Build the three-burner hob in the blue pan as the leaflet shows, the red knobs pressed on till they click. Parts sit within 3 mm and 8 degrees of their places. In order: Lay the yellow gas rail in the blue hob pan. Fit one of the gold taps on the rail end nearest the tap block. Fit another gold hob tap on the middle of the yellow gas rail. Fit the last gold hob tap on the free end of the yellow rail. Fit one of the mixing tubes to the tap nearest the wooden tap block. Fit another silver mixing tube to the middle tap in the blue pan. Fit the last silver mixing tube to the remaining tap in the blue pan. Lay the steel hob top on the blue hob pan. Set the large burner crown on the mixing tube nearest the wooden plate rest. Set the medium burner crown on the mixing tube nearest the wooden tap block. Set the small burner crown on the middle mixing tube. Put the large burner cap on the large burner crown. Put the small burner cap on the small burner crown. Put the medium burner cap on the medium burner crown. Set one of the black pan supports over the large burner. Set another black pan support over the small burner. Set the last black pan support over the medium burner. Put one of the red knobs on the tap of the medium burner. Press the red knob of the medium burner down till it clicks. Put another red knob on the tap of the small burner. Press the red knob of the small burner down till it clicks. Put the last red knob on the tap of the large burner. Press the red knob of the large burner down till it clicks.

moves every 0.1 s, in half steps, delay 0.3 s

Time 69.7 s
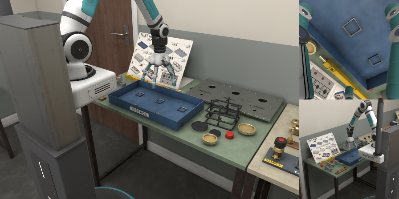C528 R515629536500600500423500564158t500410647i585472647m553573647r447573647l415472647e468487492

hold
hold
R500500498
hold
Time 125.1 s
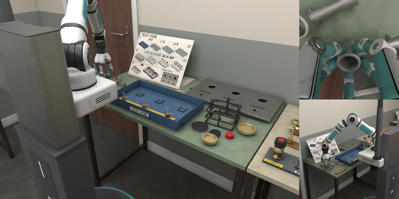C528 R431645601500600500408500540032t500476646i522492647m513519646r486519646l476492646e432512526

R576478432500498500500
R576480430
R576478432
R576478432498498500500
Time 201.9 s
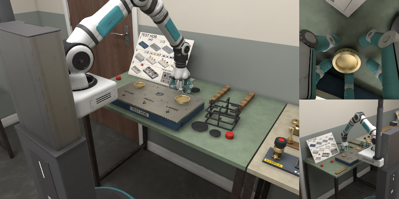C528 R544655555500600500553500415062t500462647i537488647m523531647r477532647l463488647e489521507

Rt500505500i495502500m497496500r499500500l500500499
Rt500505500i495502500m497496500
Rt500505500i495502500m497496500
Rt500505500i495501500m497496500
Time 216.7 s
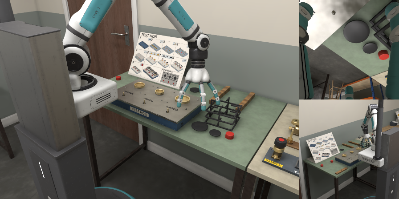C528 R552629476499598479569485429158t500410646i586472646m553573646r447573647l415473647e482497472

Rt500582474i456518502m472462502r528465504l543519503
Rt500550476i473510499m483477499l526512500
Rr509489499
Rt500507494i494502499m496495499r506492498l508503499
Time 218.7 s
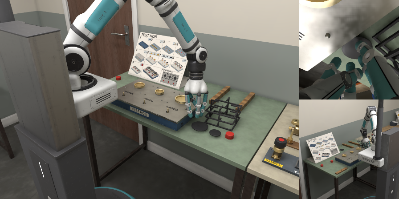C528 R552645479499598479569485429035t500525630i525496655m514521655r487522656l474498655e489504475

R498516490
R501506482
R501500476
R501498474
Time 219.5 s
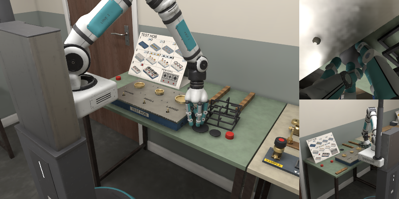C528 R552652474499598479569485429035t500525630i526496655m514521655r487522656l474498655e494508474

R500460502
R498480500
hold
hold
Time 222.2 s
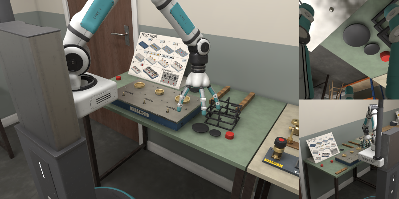C528 R552633474499598479569485429158t500410647i585473647m553572647r447573647l415472646e484499471

R501494470514542496500t500510500i490503500m494492500r505492500l510503500
R501496464516548495500t500509500i490503500m494492500r506492500l510503500
R501498462518552493500t500506500i490503500m494492500r506492500l510503500
R501506468516546493500t500505500i497501500m498497500r505493500l504502500
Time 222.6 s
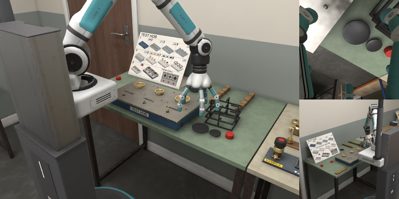C528 R553632471498599484555488418146t500419647i577475647m547565647r452565647l423475647e483498469

R501518474512534496500t500505500i497501500m498497500r502497500l504502500
R501532484506522498500t500501500i499500500m499500500r500500499l502501500
R500546492504512498500t500500501i491503500m494493500r504494500l510503500
R498552496t500498500i500500499m500500499r500500499l501500500
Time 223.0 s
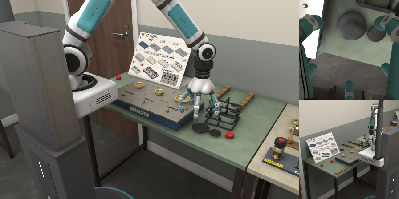C528 R553633465499600496526496404127t500427647i568478647m542557647r458557647l432478647e483497462

R498550498500502498500t500502500i499500500m500499500r501500500
R498534500t500505499i495502500m497496500r503496500l504501500
R498514500t500511500i485505500m491487500r509488500l514504500
Rt500501500i501500500m500501500r499500500l499500500
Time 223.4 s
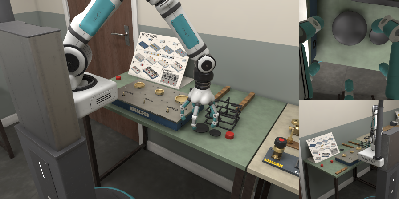C528 R554644462500600500515500401121t500428647i564479647m539554647r461554647l437480647e488501461

Rm504505500r496505500l494498500
hold
hold
R498514500
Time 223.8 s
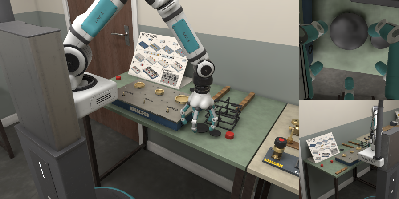C528 R554647462500600500514500401110t500435647i559481647m536550647r464550647l442481647e491504461

R498530502502498500500
R500534502
R498532502500500500500l498498500
R496528500
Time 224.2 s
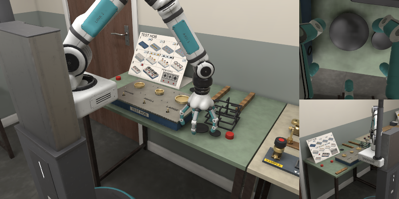C528 R554649462500600500515500401120t500432647i564479647m540555647r460555647l437481647e492504461

R496524500
R496514500l498497499
Rl498497499
hold
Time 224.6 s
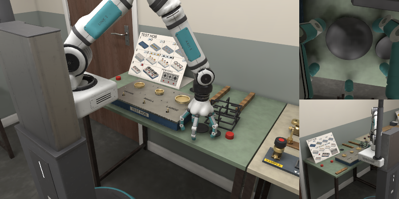C528 R554656463499600500516500401120t500432647i564479647m540555647r460555647l436480647e496509461

Rt500502500i499500500m499499500r501499500l500499500
Rt500505500i496501500m497496500r503496500l504501500
hold
Rt500504500r503496500l504501500
Ri496502500m497496500r503496500l505501500
Ri496502500m497496500r503496500
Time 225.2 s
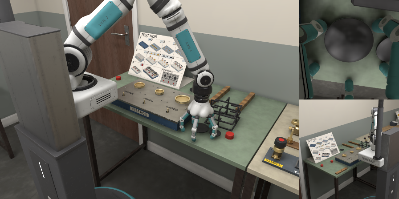C528 R554657462500600500516500401115t500435647i563479647m539553647r461553647l438480647e497510461

Rt500502500i495502500m497496500l505501500
Rt500502500i499500500
Rt500503500i500499500m498497500
Rt500500499i496501500r502497500l503501500
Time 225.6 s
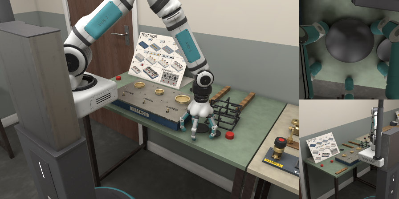C528 R554657463500600500515500401107t500438647i560481647m536550647r464549647l442481647e497510461

Rt500503500i491502500m495493500r505493500l508502500
Rt500505499i488503499m494492499r506491499l510503499
Rt500505500
R494500494t500508499i490503499m495493499r504494499l507503499
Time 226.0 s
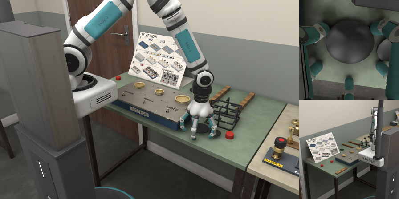C528 R554657463500600500515500401103t500439647i559481647m535548646r466547647l444482647e497509461

R490500486t500506500i494501500m497496500r503496500l503501500
R489498480t500505500l503501500
R487498476t500504500l503501500
R487498476i496501500
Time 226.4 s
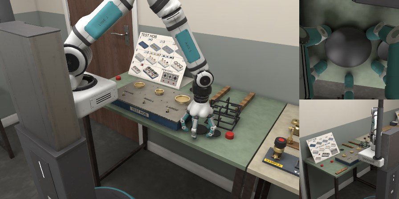C528 R553657462500600500515500401085t500445646i551484646m528539645r472539646l454485646e497509461

R489498482t500501500i498501500l501500500
R492500490t500499500i500501500l499500500
Rt500498500i502499500
Rt500498500m501501500r499501500l498499500
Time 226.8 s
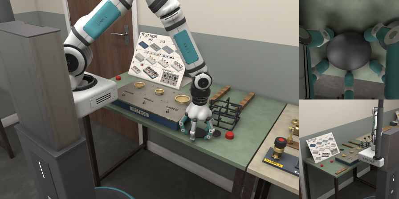C528 R551657457500600500515500401080t500449646i548484646m527538646r473537646l457486646e496509458

Rt500498500i502499500r499502500l498499500
Rt500498500i503499500m501502500r498502500l497499500
Rt500496500i505498500m503504500r497504500l496499500
Rt500493500i509497500m507510500r493510500l491497500
Rt500491500i514496500m511515500r489515500l488496500
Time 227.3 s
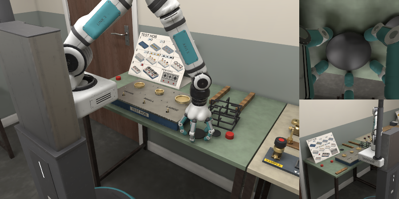C528 R550657456500600500515500401082t500446646i549484646m528538646r473537646l455485646e496508458

Rt500489500i517495500m513518500r487518500l486495501
Ri516495500m511516500r489515500l489496501
Rt500497500i509497500m508511499r497504500l492497500
R498500500i499500500m500499500r502498500l493498500
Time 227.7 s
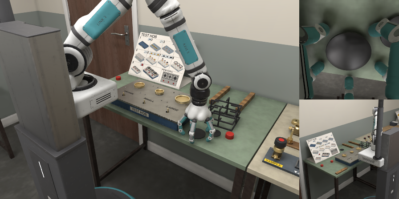C528 R550657456500600500515500401106t500438646i559481646m535549646r464549646l445482646e496508458

R502500506i495502500m496494500
R506500514m495494501l496499500
R509500520i496501501m497496501r501498501
R511500524
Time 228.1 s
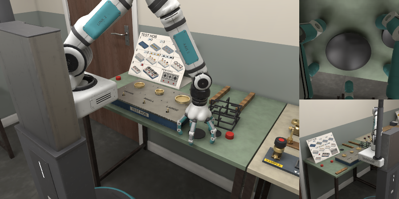C528 R551657457500600500515500401124t500433646i569478646m543559646r459556646l436479646e496508458

R509500522i498500501m499497501l502500501
R507500516r501499500l503500500
R502502510i500499500m500499500
Rl502499500
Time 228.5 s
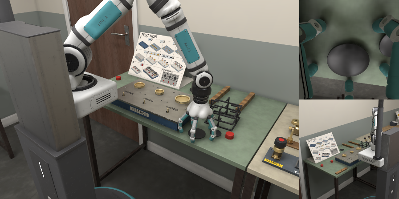C528 R553657461500600500515500401119t500433646i564480647m539554647r460555647l434480646e497509460

hold
Rt500503500i497500500m499497500r502497500l503500500
Rt500505500i496501500m497496500r503496500l505500500
Ri495501500r503496500
Rt500503500i495501500m497496500r503496500l505501500
Rt500502500i495501500m497496500r503496500l505501500
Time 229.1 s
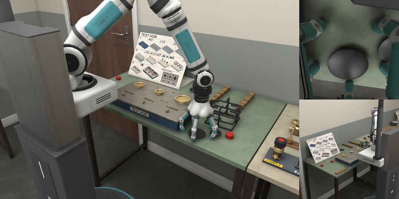C528 R554657462500600500516500401117t500434646i563480647m539554647r461554647l437481647e497510461

Ri495502500m497496500r500500501l505501500
Rt500502500i495502500m497496500r499501500l505501500
Rt500504500i495502500m497496500r499501500l505501500
Rt500505500i495501500m497496500l505501500
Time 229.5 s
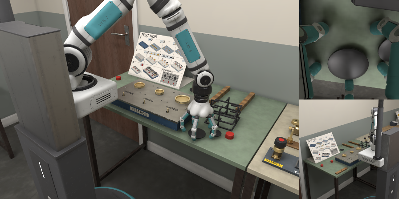C528 R554657463500600500515500401108t500438646i559481647m536551646r464550646l441481647e497510461

Rt500505500i495501500m497496500l505501500
Rt500505500i495501500m497496500l505501500
Rt500505500i495502500m497496500l505502500
Rt500505500i495502500m497496500l505502500
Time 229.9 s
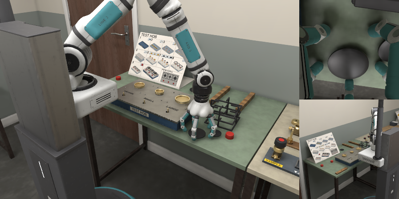C528 R554657463500600500515500401102t500442646i555482646m533546646r464550647l446482646e497510461

Rt500505500i495502500m497496500l505502500
Rt500504500i495502500m497496500l505502500
Rt500504500i495502500m497496500l505502500
Rt500504500i495501500m497496500
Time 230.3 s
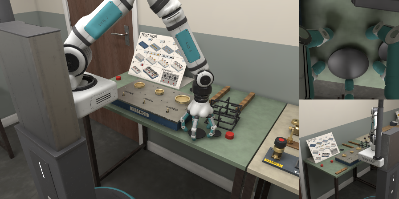C528 R554657463500600500515500401095t500449646i551484646m531543646r464550647l450484646e497510461

Rt500504500i495501500m497496500l505501500
R498502500t500504500i495501500m497496500l505501500
Rt500504500i495502500m497496500l505501500
Rt500504500i495502500m497496500l500501500
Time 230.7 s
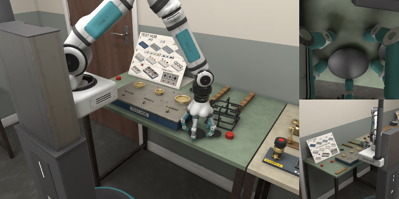C528 R554657463500600500515500401089t500454646i546485646m528539646r463551647l453485647e497509461

Rt500504500i495502500m501500500l499500500
Rt500504500i496502500m501500500
Rt500504500i496501500
Rt500504500i495501500
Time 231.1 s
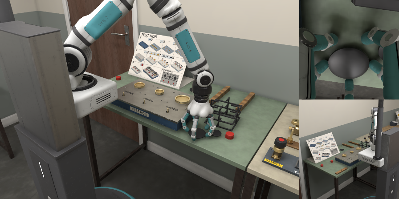C528 R554657463500600500515500401084t500458646i541486646m527537647r463551647l456485647e497509461

Rt500504500i495501500
Rt500504500i496501500
Rt500504500i496502500
Rt500504500i496502500
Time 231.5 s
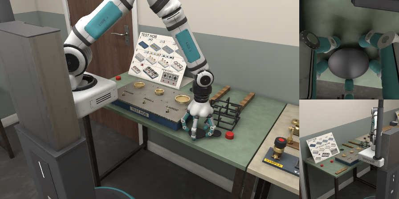C528 R554657463500600500515500401080t500465646i535488646m527537646r463551647l455485646e497510461

Rt500504500i496502500
Rt500504500i495501500
Rt500499500i495501500
Ri495501500
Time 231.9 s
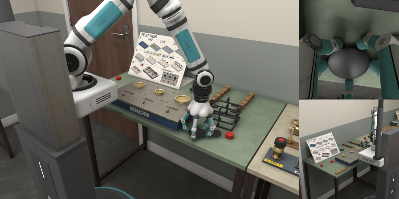C528 R554657463500600500515500401077t500470646i531490646m527537646r463551647l455485646e497510461

Ri495502500
Ri495502500
Rt500501500i498501499m499499500r501498500l502500500
Rt500504499i494502497m496494499r505493500l507502499
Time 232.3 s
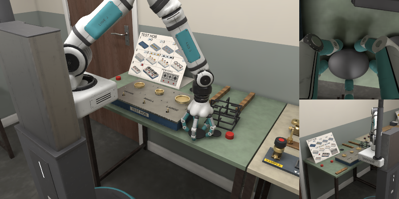C528 R554657463500600500515500401077t500469646i526491647m527537646r463551647l455485646e497510461

Rt500507498i492503496m494492498r507490500l510503498
Rt500505498
Rm495494498
hold
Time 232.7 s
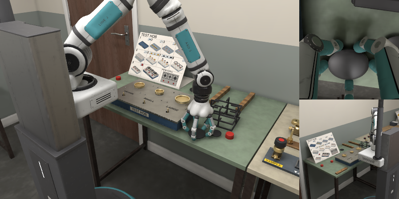C528 R554657463500600500515500401074t500471646i524492646m526535646r464550646l456485646e497509461

hold
R498476500
R498450502
R498434506
R493432516500496500500m495495498
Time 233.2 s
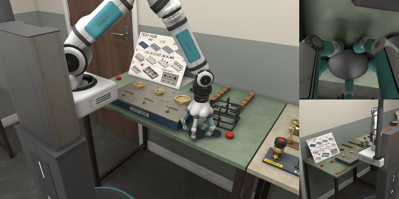C528 R554657463500600500515500401072t500473645i524492646m526534646r464550647l457485646e497510461

R489436538500490500500
R484442560500486500500
R481450577500482500500r507492499
R479454585500480500500m495496499
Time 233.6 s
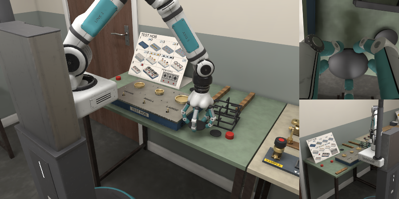C528 R553645464500600500516500401072t500473645i524492646m526534646r464549647l457485646e490503462

R477454589500480500500l508504498
R477454589500480500500
R477456589500478502500m494496498
R477456587502478502500
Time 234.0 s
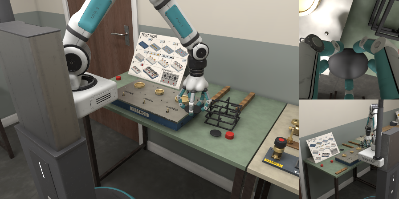C528 R550634480500600500529500404071t500473645i524492646m526534646r464549647l457485646e481497468

R479456585502480500500
R481460579500482500500
R486484556500486500500
R493510528
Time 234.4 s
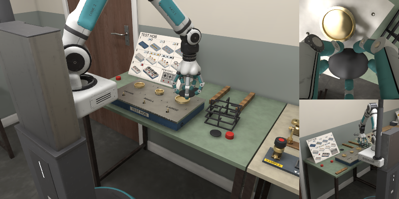C528 R545625500500600499544499410072t500473645i524492646m526534646r464550647l457485646e474493474

R498514508502498500500
hold
hold
hold
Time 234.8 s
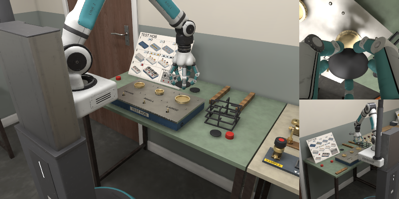C528 R542621513500600499553499415072t500473645i524492646m526534646r464550647l457485646e472493478

R500522498
R500546496r506492499
R500556496
R500552496t500502499
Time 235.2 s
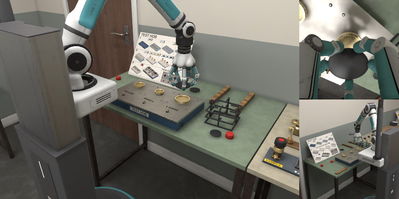C528 R542622513500600500553500415072t500473645i524492646m526534646r464550647l457485646e472493479

R498540496500500500500
R498526498
R500520498
R498518498
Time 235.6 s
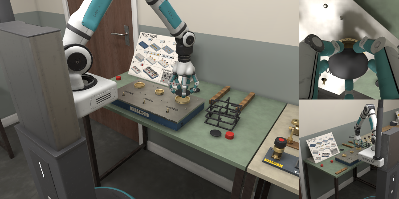C528 R542633513500600500553500415072t500473645i524492646m526534646r464550646l457485646e478497481

R500510498
hold
hold
R498498500
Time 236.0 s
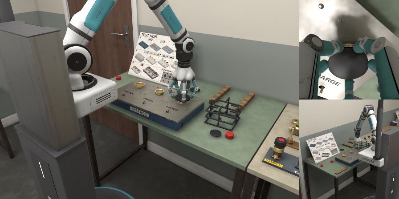C528 R542639512500600500553500415072t500472645i524492646m526534646r464549646l457485646e481500483

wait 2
Rt500501499i496502498m497498499r503496500l504502499
Rt500499500i499500500m500499500r500500501l501500500
Ri501500500m500501500r500501500l499500500
Rt500499500i501500500m500501500
Rt500499500i501500500m500501500r500501500l499500500
Rt500498500i501500500m501501500r499501500
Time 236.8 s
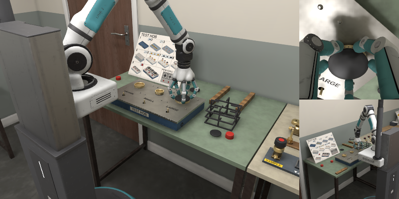C528 R542640513500600500553500415074t500471645i525491646m526535646r463551647l455485646e482500483

Rt500495500i505498500m503504500r497504500l496499500
Rt500487501i512496500m505508500r496506500l492498500
Rt500481501i518495500m506510500r494508500l489497500
Rt500481501i521494500m507510501r494508500l488496500
Rt500484500i519494500m507510500r494509499l489496500
Rt500487500i516495500m507510500r493509500l489496500
